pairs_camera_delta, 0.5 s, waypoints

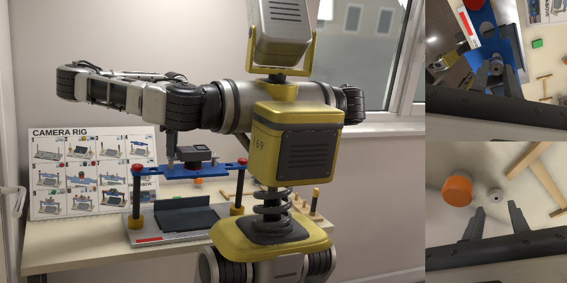R 181 138 1665, -41 84 36, -25 28 -93, 40. L -126 29 1213, -8 95 30, 19 -29 94, 25. Base. Camera 668, 8 -95 -30

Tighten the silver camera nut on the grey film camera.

R: position x=+0 y=+0 z=+0 rotation rx=+0.0 ry=+0.1 rz=-0.5 | L: position x=+0 y=+0 z=+1 rotation rx=+2.9 ry=-38.3 rz=-12.7 grip=+15 | base forward=+0 left=+0 turn_left=+0.0
